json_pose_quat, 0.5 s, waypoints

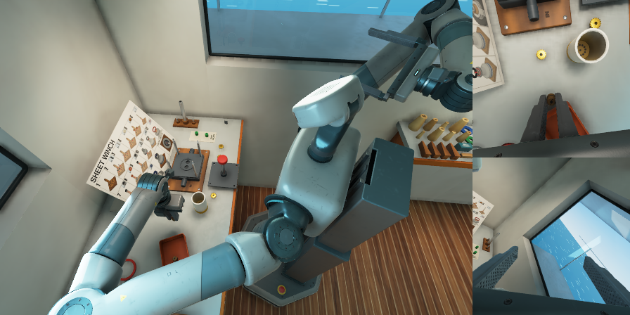R 56 -266 1406, 95 -29 -8, -17 -72 67, 128. L 451 259 918, 0 -1 -100, -93 -36 0, 16. Base. Camera 86 430 1783, 26 -50 -82, -89 -45 0
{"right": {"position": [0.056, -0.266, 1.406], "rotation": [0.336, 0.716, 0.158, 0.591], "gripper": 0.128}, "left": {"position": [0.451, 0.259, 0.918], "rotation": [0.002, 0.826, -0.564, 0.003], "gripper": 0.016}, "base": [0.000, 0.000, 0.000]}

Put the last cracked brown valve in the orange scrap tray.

{"right": {"position": [0.055, -0.264, 1.406], "rotation": [0.331, 0.720, 0.154, 0.591]}, "left": {"position": [0.409, 0.350, 0.854], "rotation": [0.002, 0.822, -0.569, -0.001], "gripper": 0.000}, "base": [0.000, 0.001, 0.001]}
